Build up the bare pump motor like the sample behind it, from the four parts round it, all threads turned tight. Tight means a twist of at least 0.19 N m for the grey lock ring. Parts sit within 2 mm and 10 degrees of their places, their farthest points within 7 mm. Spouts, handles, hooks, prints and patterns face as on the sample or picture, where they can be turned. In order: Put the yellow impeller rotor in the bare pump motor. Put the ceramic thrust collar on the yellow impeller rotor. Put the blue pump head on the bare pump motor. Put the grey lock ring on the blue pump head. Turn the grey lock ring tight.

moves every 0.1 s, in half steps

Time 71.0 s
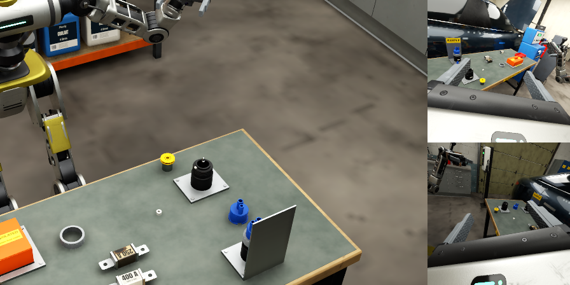C541 R381758587597507523524458412110e301816602 L493751676478507403402501522110e473810745

hold
L500506493503498500500
L500514483506496499460
L500528463510490497460
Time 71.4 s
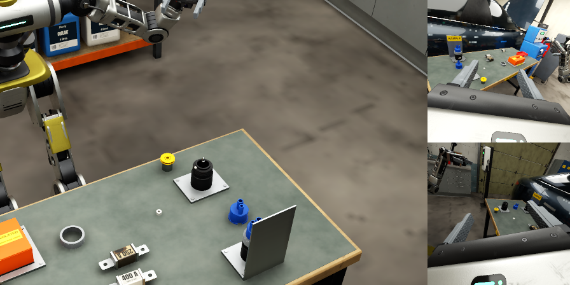C541 R381758587597507523524458412110e301816602 L493753674480509402402500520079e473810745

L500544440517484498483
L501558426521478498500
L501564418524476498500
L501568416526476499500
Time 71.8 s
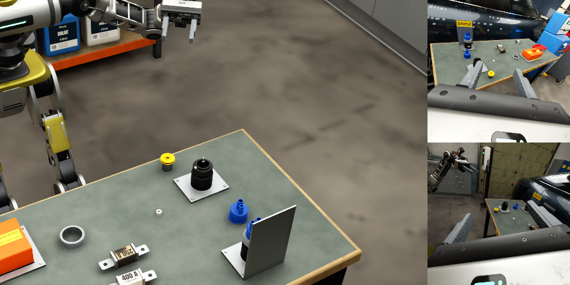C541 R381758587597507523524458412110e301816602 L494766656497526404400500503062e473809748

L501570416526474499500
L499568417524474501500
L498566419525476504500
L499556432520480503500
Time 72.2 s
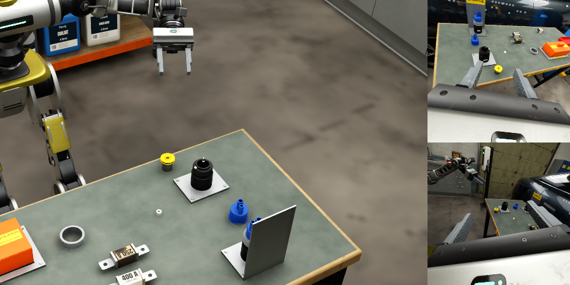C541 R381758587597507523524458412110e301816602 L493779640511542410401500487062e479795750

L500540453513484502500e530412493
L501530468510488503500e522436487
L504526475509490502500e517476470
L503524472509490502500e515522459
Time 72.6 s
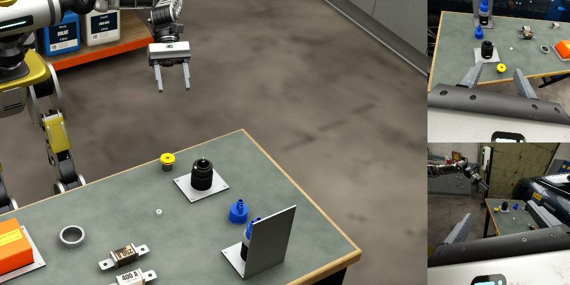C541 R381758587597507523524458412110e301816602 L494788631520551416403500477062e485782747

L501530466510490503500e515548436
L500548450515484506500e512572404
L499564432521478508500e508568379
L497572423524476508500e500552370
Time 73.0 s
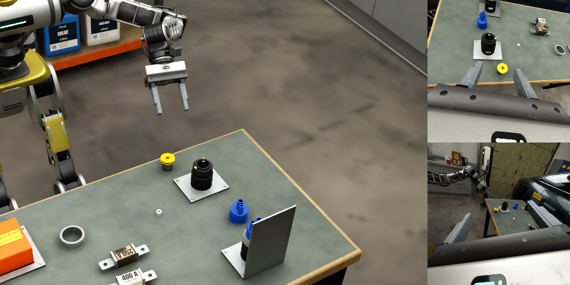C541 R381758587597507523524458412110e301815602 L494799619528562427407499464062e487795727

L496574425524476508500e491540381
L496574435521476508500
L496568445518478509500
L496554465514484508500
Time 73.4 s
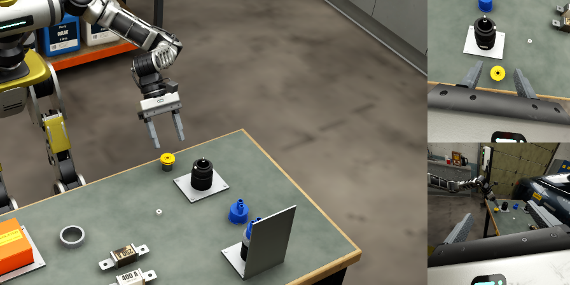C541 R381758587597507523524458412110e301816602 L493813606534574441413500450062e484802703

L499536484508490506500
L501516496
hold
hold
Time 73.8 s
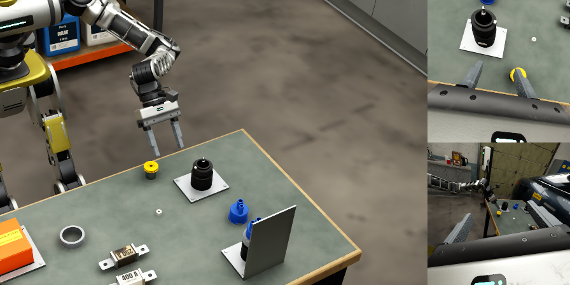C541 R381758587597507523524458412110e301816602 L493818604534577446416500446062e483803700

L500500500
hold
L492500494
L484502485
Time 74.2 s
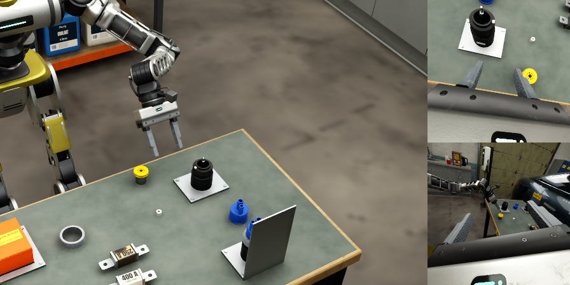C541 R381758587597507523524458412110e301816602 L491818603534577445415500447062e483804699

L468504473
L455508464
L458520466
L469530474
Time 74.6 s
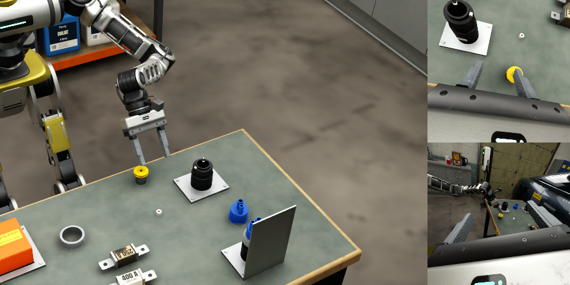C541 R381758587597507523524458412110e301816602 L483821596534577446416500447062e479805692

L484530485
L495524496
L500518500
hold
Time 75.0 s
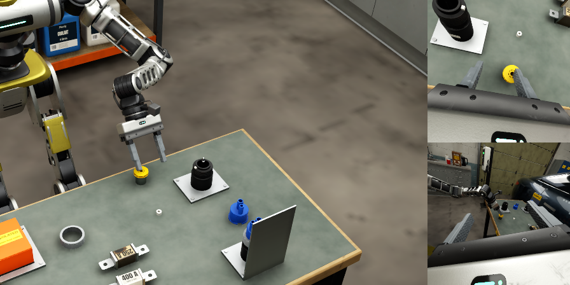C541 R381758587597507523524458412110e301815602 L482823595534575444416499447062e478807691

hold
L492512494
L482506487507500500500
L472508477
L469512474506500499500
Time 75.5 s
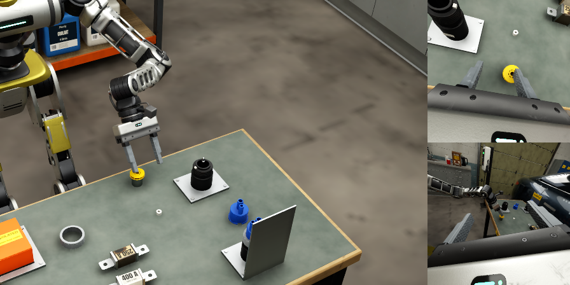C541 R381758587597507523524458412110e301816602 L479823592534577446416499446062e476807687

L479522484
L491532496504502501500
L497534500
hold
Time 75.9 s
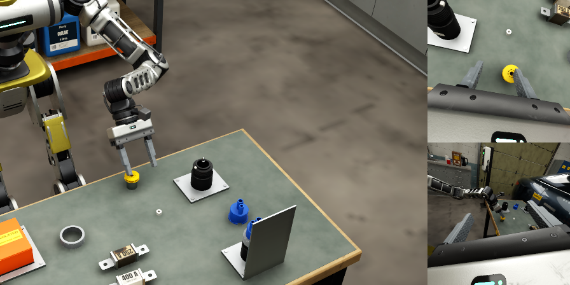C541 R381758587597507523524458413110e301815602 L476823590534576444415499447062e475807685

hold
L491526496
L482522487511500498500
L472524477
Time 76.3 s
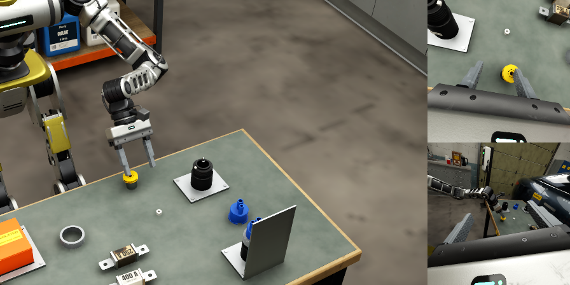C541 R381758587597507523524458413110e301816602 L475823589534576445416498447062e474807683

L471530476511500498500e484494468
L487536488e493492482
L496520495e502492497
L499514502
